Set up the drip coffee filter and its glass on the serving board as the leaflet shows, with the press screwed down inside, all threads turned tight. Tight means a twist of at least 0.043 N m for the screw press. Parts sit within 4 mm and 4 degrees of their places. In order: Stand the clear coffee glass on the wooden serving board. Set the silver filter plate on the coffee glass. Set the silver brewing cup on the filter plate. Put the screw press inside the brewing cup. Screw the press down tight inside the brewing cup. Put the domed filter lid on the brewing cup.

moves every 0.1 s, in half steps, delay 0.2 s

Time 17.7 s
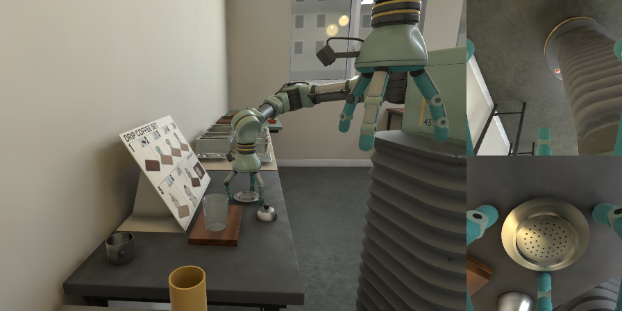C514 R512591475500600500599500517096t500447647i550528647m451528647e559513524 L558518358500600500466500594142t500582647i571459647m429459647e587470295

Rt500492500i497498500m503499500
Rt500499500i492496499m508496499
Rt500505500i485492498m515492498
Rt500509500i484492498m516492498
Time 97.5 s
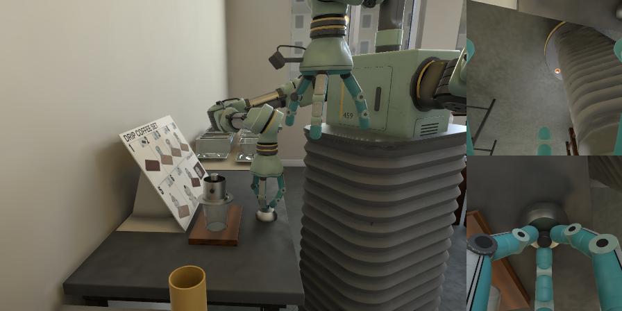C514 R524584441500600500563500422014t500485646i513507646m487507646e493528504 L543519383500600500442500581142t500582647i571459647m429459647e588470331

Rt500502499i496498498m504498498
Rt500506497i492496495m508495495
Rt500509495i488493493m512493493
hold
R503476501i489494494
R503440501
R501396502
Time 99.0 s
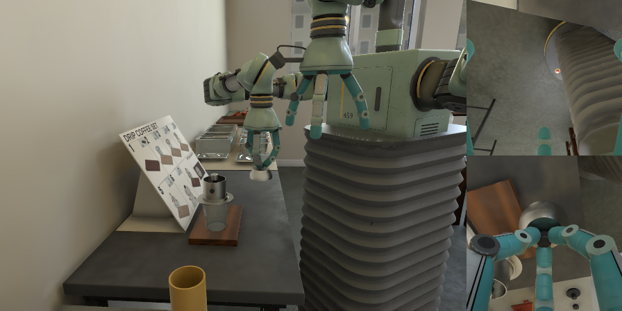C514 R516548437500600500563500422011t500487646i512507646m489506646e490500500 L543518383500600500442500581142t500582647i571459647m429459647e588470331

R370472430
R392496441
R422520460
R456530478
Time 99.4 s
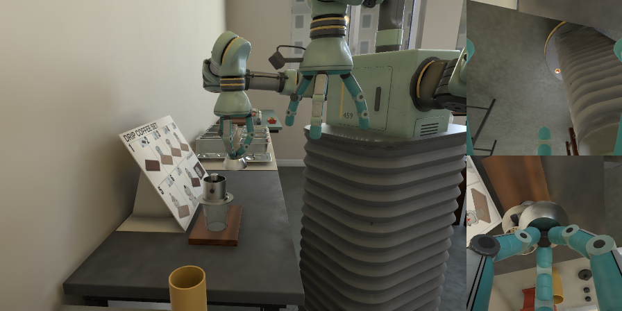C514 R497540426501600500563500422011t500487646i512507646m489506646e491493494 L543519383500600500442500581142t500582647i571459647m429459647e588470331

R480526490
hold
hold
R501500502498502501500
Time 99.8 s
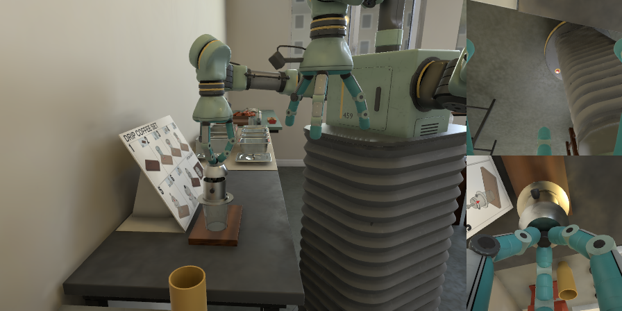C514 R489544421501600500563500422011t500487646i512507646m489506646e491495491 L543519383500600500442500581142t500582647i571459647m429459647e588470331

hold
hold
R503498503500500500500
R503500503
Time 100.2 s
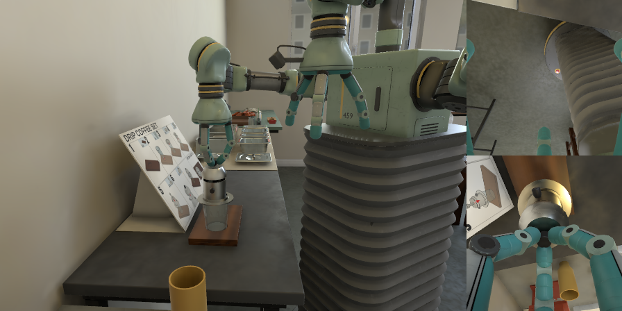C514 R489545421500600500562500422011t500487646i512507646m489506646e491495491 L543518383500600500442500581142t500582647i571459647m429459647e588470331

R503504503i490493494
R503508501
R503510501
R503512501
R503512501
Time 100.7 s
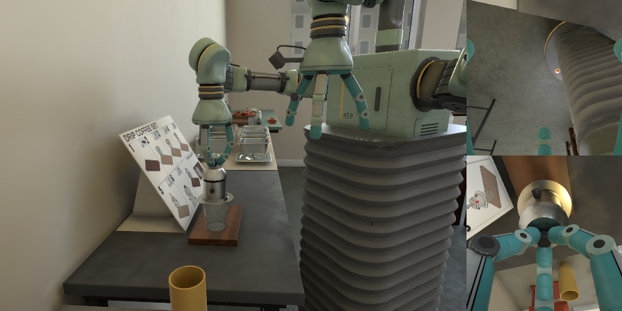C514 R489546421500600500563500422011t500487646i512506646m489506646e491496491 L543519383500600500442500581142t500582647i571459647m429459647e588470331

R503510503
R501508504
R501506504e500512494
R501504502e500516494
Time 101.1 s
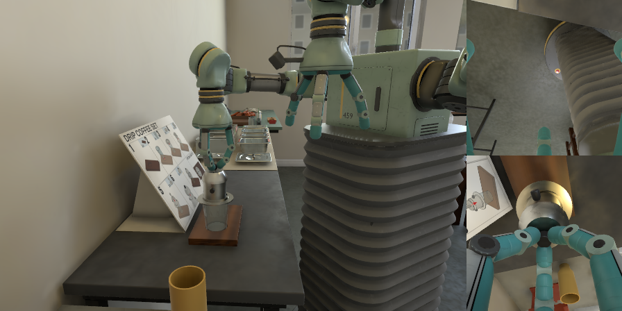C514 R489548421500600500563500422011t500487646i512506646m489506646e491497491 L543519383500600500442500581142t500582647i571459647m429459647e588470331

R503504501e501512496
Re501506496
hold
R501498502
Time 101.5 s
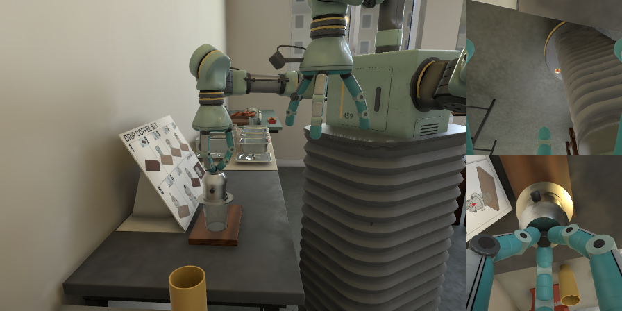C514 R489549421500600500563500422010t500487646i512506646m489506646e491499491 L543518383500600500442500581142t500582647i571459647m429459647e588470331

R501498502
hold
hold
hold
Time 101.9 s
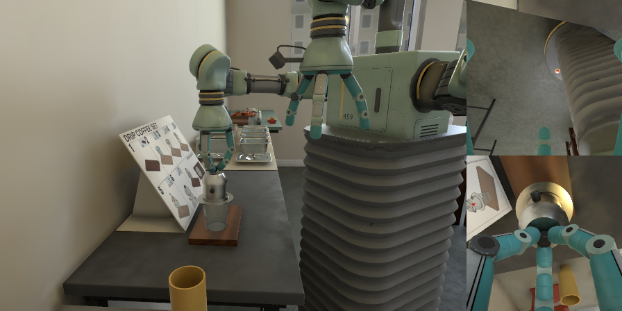C514 R489549421500600500563500422012t500486646i512506646m488506646e491498491 L543518383500600500442500581142t500582647i571459647m429459647e588470331

hold
Rt500506497i492495496m508495496
Rt500502499i497498499m503498499
R503500501t500499500i501500500m499500500
Rt500498500i502501500m498501500
R501498502t500497500i503502500m497502500
R501494502t500496500i504502500m496502500
R501480504t500488500i510506500m489507500
R504462505t500481500i516510500m483510500
R516440509t500478500i520512500m480512500
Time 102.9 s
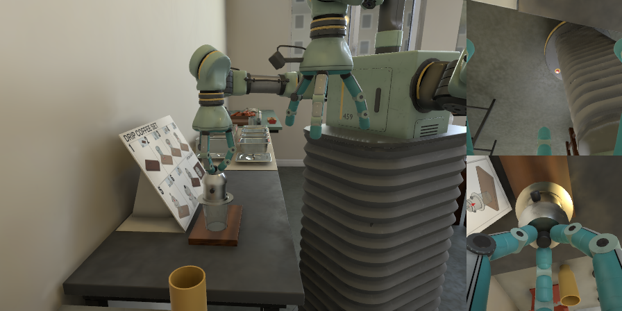C514 R489549421500600500563500422020t500481646i516508646m485508646e491498491 L543519383500600500442500581142t500582647i571459647m429459647e588470331

R531422514
R556418526
R577422536
R583436540
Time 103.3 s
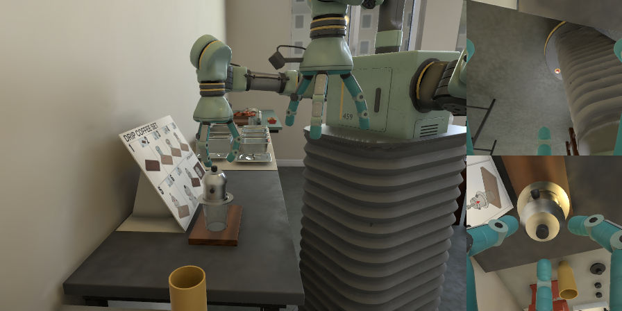C514 R491540422500600500563500422066t500458646i535520646m465520646e491492492 L543519383500600500442500581142t500582647i571459647m429459647e588470331

R575452537502500499500
R550470527
R529484515
hold
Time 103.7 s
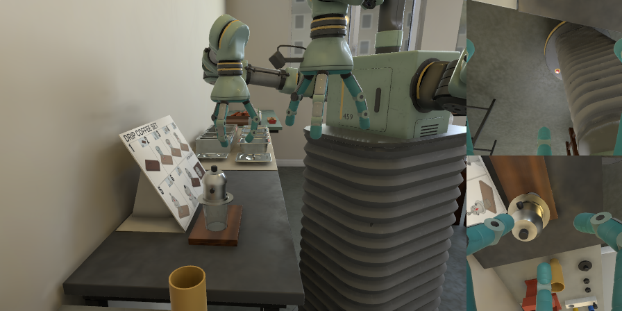C514 R502531428500600500563500422070t500457646i537521646m463521646e492487495 L543518384500600500442500581142t500582647i571459647m429459647e588470331

hold
hold
hold
hold
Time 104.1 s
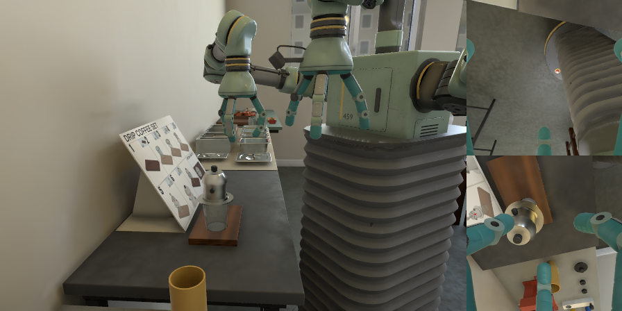C514 R505530429500600500563500422070t500457646i537521646m463521646e492487496 L543519383500600500442500581142t500582647i571459647m429459647e588470331

hold
hold
hold
hold
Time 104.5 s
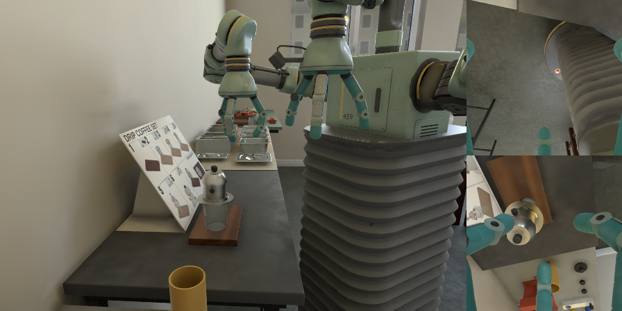C514 R505530429500600500563500422070t500457646i537521646m463521646e492487496 L543519383500600500442500581142t500582647i571459647m429459647e588470331

hold
hold
hold
hold
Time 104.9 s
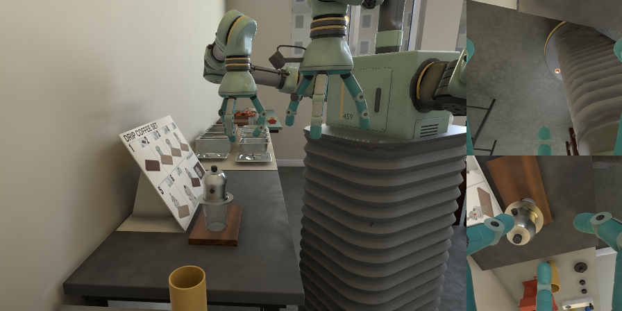C514 R505530429500600500563500422070t500457646i537521646m463521646e492487496 L543519383500600500442500581142t500582647i571459647m429459647e588470331

done
